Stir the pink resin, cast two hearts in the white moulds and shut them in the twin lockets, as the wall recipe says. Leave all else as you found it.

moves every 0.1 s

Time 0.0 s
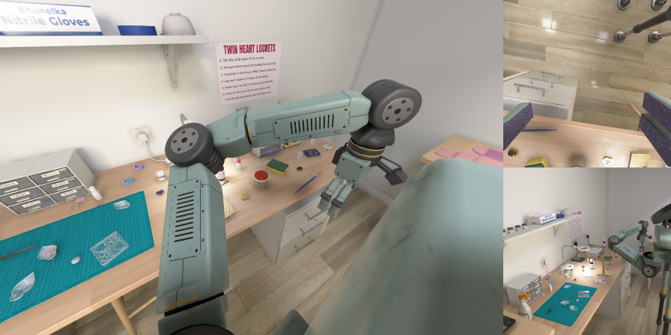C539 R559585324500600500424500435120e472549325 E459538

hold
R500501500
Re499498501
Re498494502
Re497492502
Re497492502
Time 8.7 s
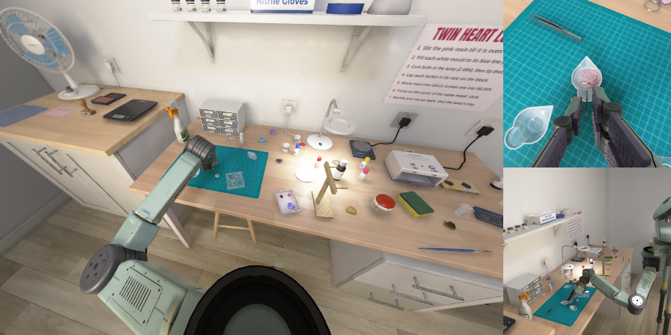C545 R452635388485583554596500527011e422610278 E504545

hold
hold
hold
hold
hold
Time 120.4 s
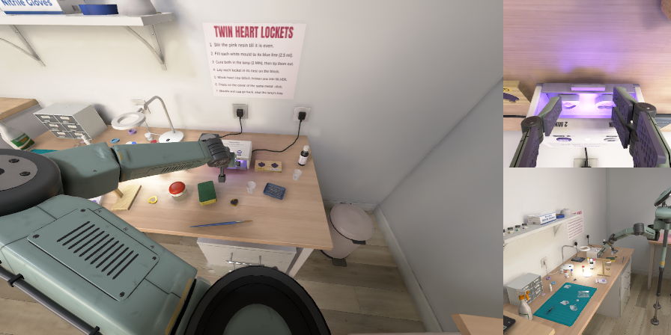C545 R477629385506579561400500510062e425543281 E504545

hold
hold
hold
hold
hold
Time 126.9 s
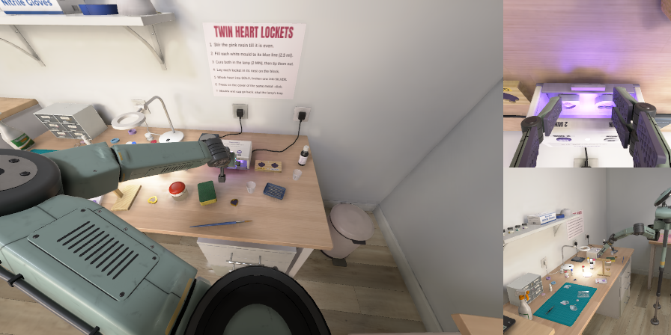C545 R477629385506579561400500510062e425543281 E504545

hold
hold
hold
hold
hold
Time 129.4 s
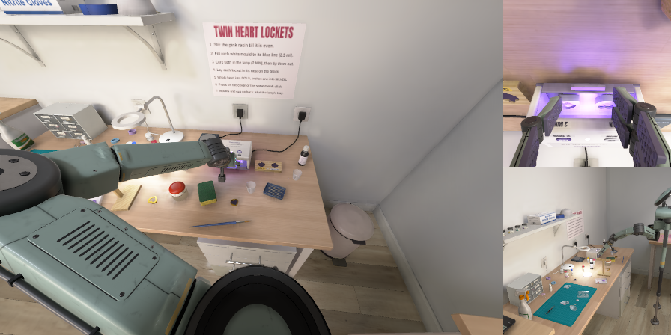C545 R477629385506579561400500510062e425543281 E504545

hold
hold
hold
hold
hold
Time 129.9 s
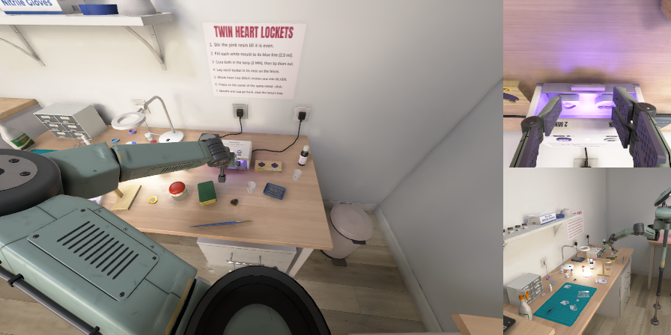C545 R477629385506579561400500510062e425543281 E504545

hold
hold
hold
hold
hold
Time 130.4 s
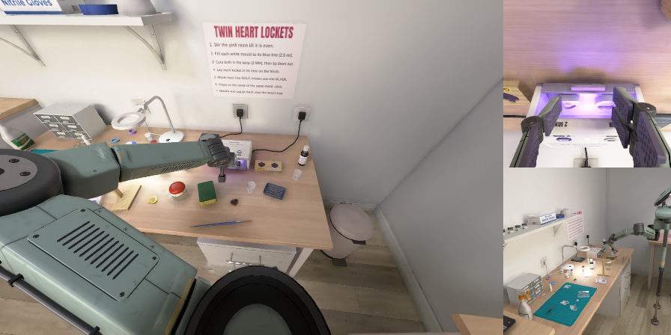C545 R477629385506579561400500510062e425543281 E504545

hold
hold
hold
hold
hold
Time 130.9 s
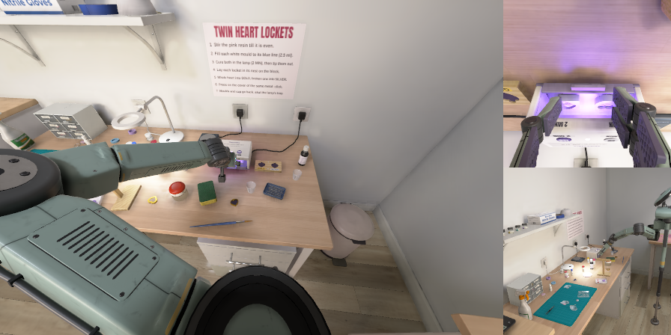C545 R477629385506579561400500510062e425543281 E504545

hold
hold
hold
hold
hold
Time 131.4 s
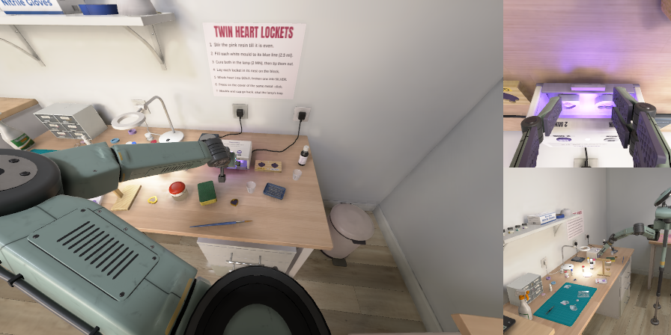C545 R477629385506579561400500510062e425543281 E504545

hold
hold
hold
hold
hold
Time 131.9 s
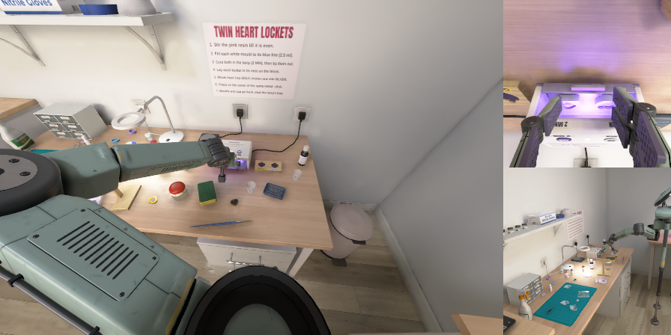C545 R477629385506579561400500510062e425543281 E504545

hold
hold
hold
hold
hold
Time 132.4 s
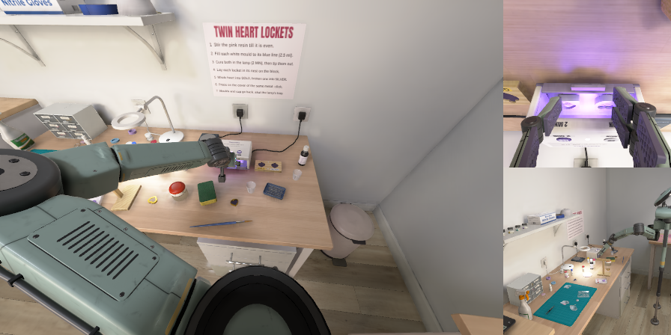C545 R477629385506579561400500510062e425543281 E504545

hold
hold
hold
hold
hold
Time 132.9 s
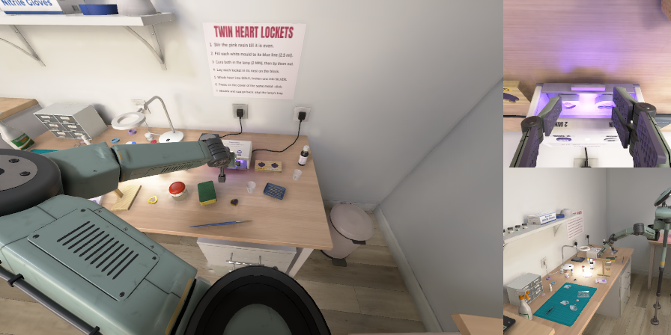C545 R477629385506579561400500510062e425543281 E504545

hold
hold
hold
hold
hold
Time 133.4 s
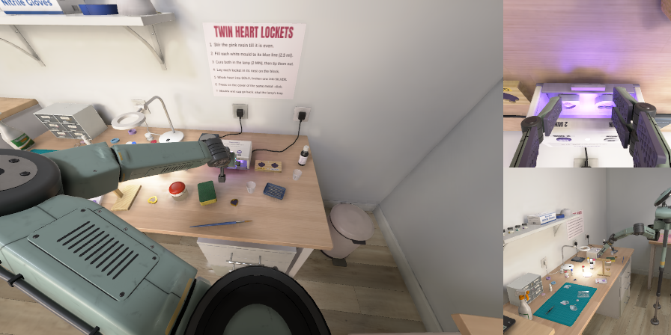C545 R477629385506579561400500510062e425543281 E504545

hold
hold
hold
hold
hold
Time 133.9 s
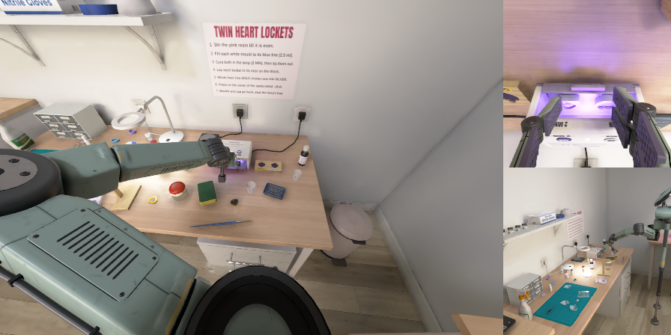C545 R477629385506579561400500510062e425543281 E504545

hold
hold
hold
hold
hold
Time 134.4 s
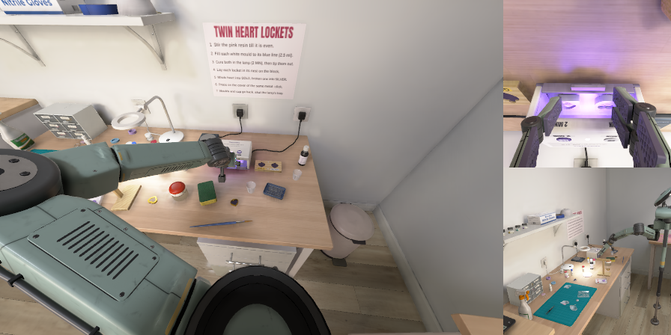C545 R477629385506579561400500510062e425543281 E504545

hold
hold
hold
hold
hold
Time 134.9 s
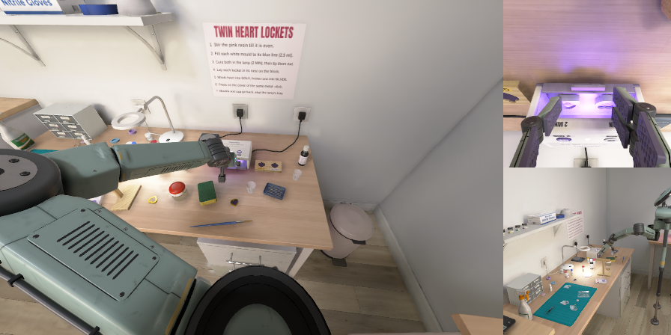C545 R477629385506579561400500510062e425543281 E504545

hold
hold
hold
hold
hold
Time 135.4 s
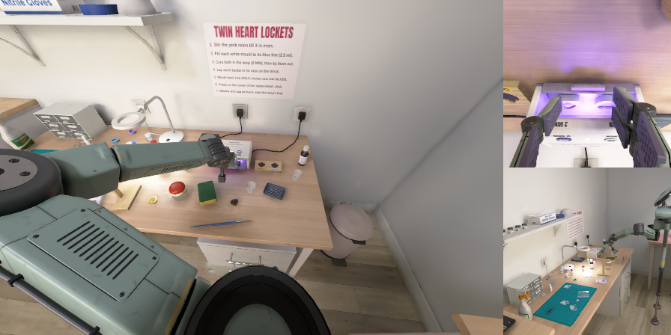C545 R477629385506579561400500510062e425543281 E504545

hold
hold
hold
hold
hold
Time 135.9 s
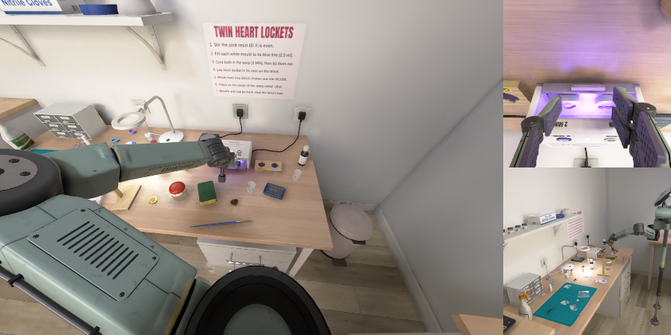C545 R477629385506579561400500510062e425543281 E504545

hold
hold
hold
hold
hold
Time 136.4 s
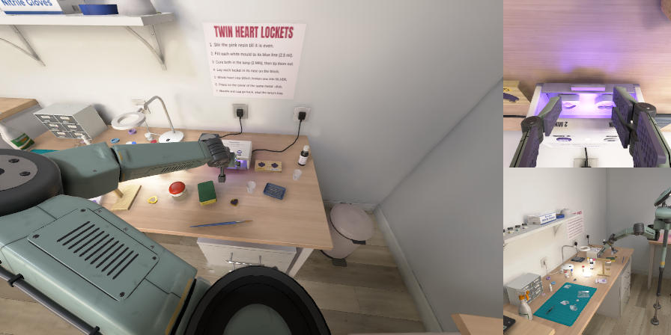C545 R477629385506579561400500510062e425543281 E504545

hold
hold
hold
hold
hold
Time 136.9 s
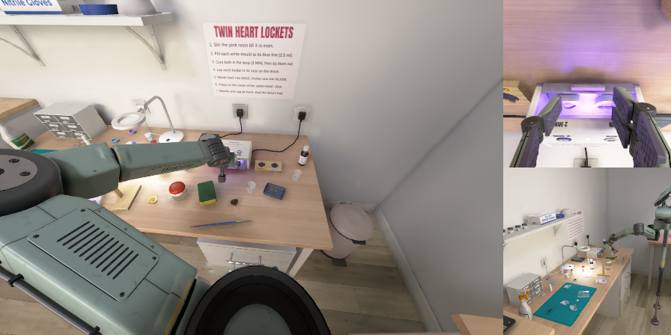C545 R477629385506579561400500510062e425543281 E504545

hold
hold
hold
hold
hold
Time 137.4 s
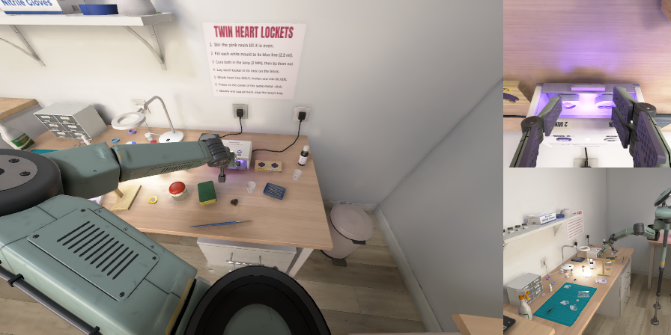C545 R477629385506579561400500510062e425543281 E504545

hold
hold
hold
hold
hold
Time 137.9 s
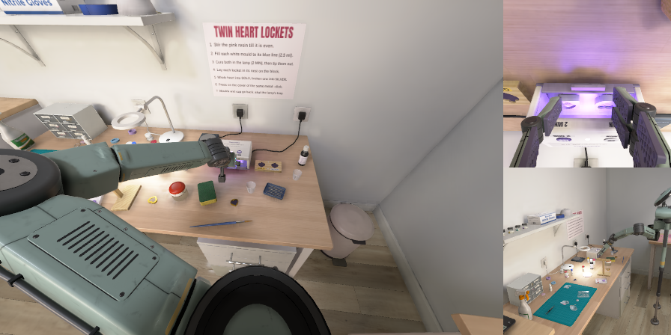C545 R477629385506579561400500510062e425543281 E504545

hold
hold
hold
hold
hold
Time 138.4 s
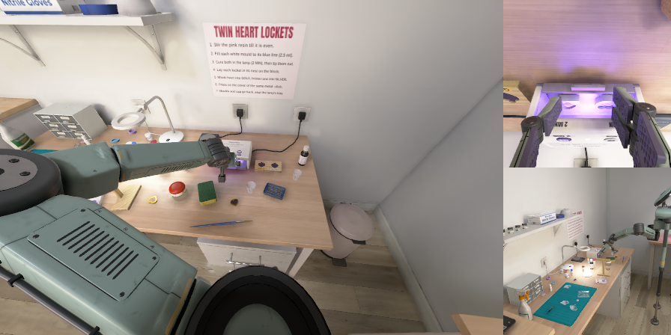C545 R477629385506579561400500510062e425543281 E504545

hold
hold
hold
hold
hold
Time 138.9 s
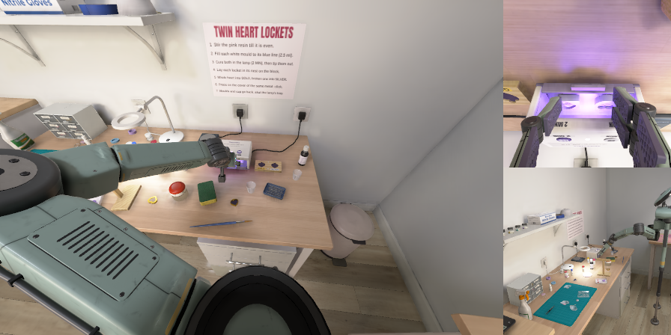C545 R477629385506579561400500510062e425543281 E504545

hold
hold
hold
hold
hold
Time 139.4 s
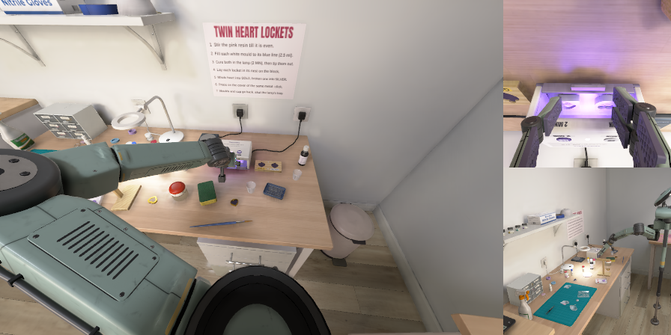C545 R477629385506579561400500510062e425543281 E504545

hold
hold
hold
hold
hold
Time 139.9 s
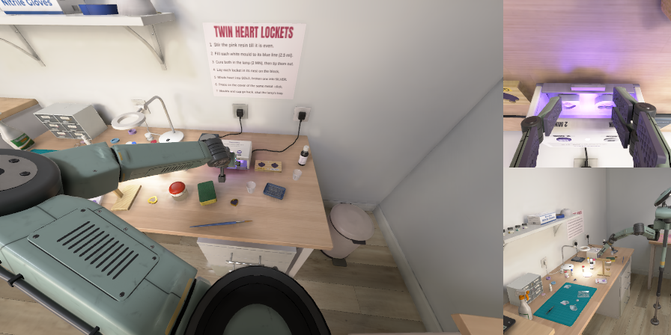C545 R477629385506579561400500510062e425543281 E504545

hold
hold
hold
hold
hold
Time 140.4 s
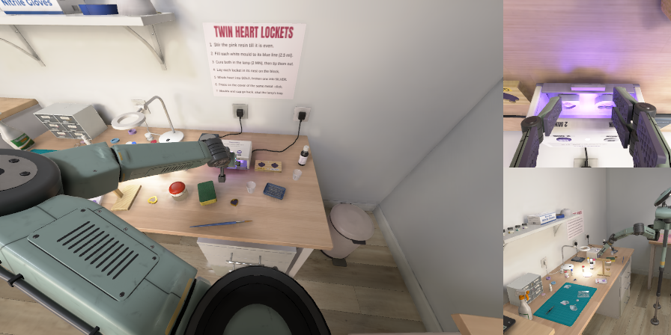C545 R477629385506579561400500510062e425543281 E504545

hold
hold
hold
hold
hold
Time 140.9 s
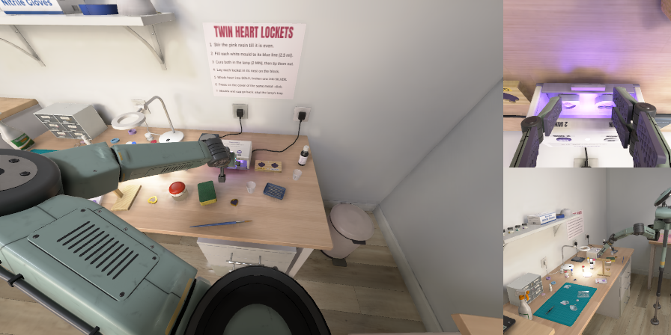C545 R477629385506579561400500510062e425543281 E504545

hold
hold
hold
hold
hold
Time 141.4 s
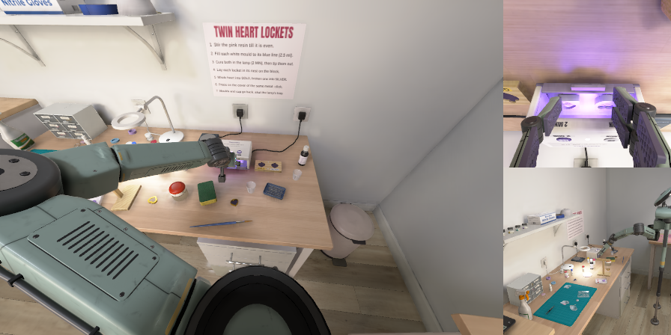C545 R477629385506579561400500510062e425543281 E504545

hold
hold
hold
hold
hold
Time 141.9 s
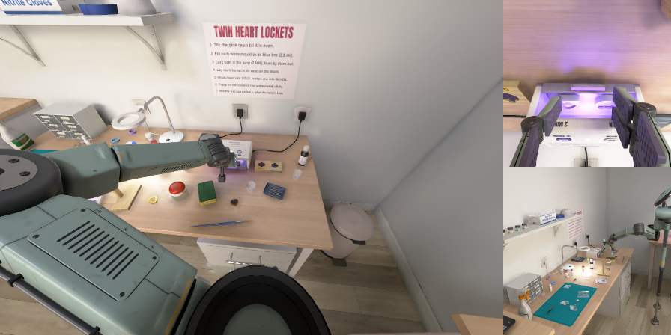C545 R477629385506579561400500510062e425543281 E504545

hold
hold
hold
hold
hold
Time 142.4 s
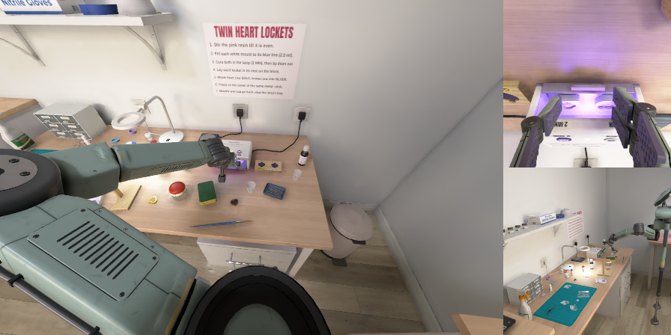C545 R477629385506579561400500510062e425543281 E504545

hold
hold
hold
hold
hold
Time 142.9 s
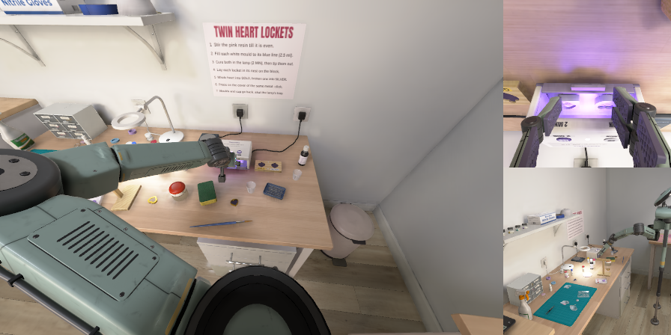C545 R477629385506579561400500510062e425543281 E504545

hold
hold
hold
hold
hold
